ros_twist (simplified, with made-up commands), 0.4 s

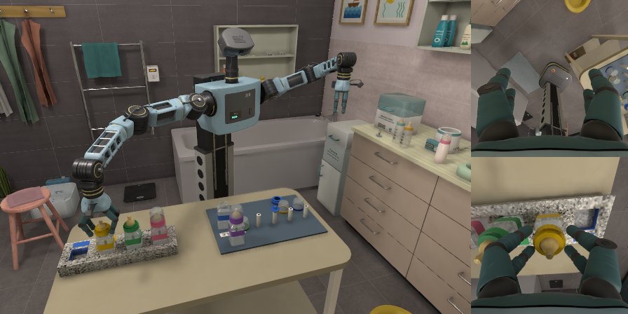R 259 -754 128, 0 0 -100, -49 -87 0, 49, tips 19 -33 131, 19 33 131, -19 33 131, -19 -33 131. L 428 363 369, 0 0 -100, 52 -86 0, 112, tips 19 66 131, 19 -66 131, -19 -66 131, -19 66 131. Base. Camera 1149 -941 757, -68 60 -42, 66 75 0

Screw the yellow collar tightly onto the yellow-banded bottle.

right_twist: {linear: {x: 0.001, y: 0.001, z: -0.001}, angular: {x: 0.00, y: -0.01, z: 1.54}}
right_gripper: {position: 0.049}
right_thumb: {thumb_x: 0.000, thumb_y: 0.000, thumb_z: 0.000}
right_index: {index_x: 0.000, index_y: 0.000, index_z: 0.000}
right_middle: {middle_x: 0.000, middle_y: 0.000, middle_z: 0.000}
right_ring: {ring_x: 0.000, ring_y: 0.000, ring_z: 0.000}
left_twist: {linear: {x: 0.000, y: 0.000, z: 0.000}, angular: {x: 0.00, y: 0.00, z: 0.00}}
left_gripper: {position: 0.112}
left_thumb: {thumb_x: 0.000, thumb_y: 0.000, thumb_z: 0.000}
left_index: {index_x: 0.000, index_y: 0.000, index_z: 0.000}
left_middle: {middle_x: 0.000, middle_y: 0.000, middle_z: 0.000}
left_ring: {ring_x: 0.000, ring_y: 0.000, ring_z: 0.000}
cmd_vel: {linear: {x: 0.000, y: 0.000}, angular: {z: 0.000}}
